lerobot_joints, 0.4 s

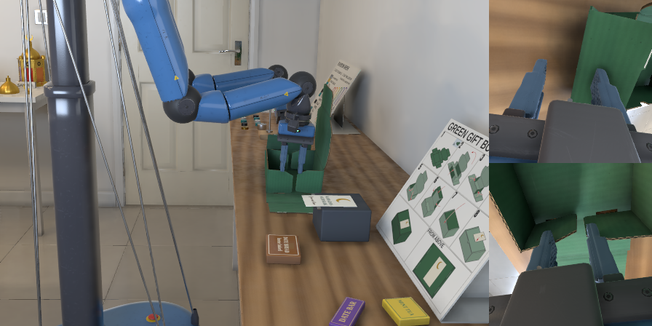R joints -11 11 92 2 -108 -70, 477 -129 877, -8 1 -100, 99 -14 -8, 37. L joints 8 11 89 29 -95 -10, 525 171 879, 13 -47 -88, -12 -88 45, 54. Torso joints 745. Base. Camera 170 -1616 1304, 11 96 -27, 99 -11 2
{"right_j1.pos": -11.4, "right_j2.pos": 11.3, "right_j3.pos": 92.1, "right_j4.pos": 1.6, "right_j5.pos": -107.7, "right_j6.pos": -70.0, "right_grip.pos": 40, "left_j1.pos": 7.9, "left_j2.pos": 10.6, "left_j3.pos": 88.5, "left_j4.pos": 28.6, "left_j5.pos": -94.6, "left_j6.pos": -9.6, "left_grip.pos": 57, "t1.pos": 745.1, "forward.pos": 0.0, "left.pos": 0.0, "turn_left.pos": 0.0}

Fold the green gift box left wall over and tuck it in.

{"right_j1.pos": -11.2, "right_j2.pos": 10.9, "right_j3.pos": 90.0, "right_j4.pos": 1.8, "right_j5.pos": -105.8, "right_j6.pos": -70.2, "right_grip.pos": 43, "left_j1.pos": 2.8, "left_j2.pos": 4.9, "left_j3.pos": 92.8, "left_j4.pos": 33.0, "left_j5.pos": -84.5, "left_j6.pos": -4.9, "left_grip.pos": 66, "t1.pos": 743.9, "forward.pos": -0.1, "left.pos": -0.1, "turn_left.pos": 0.0}
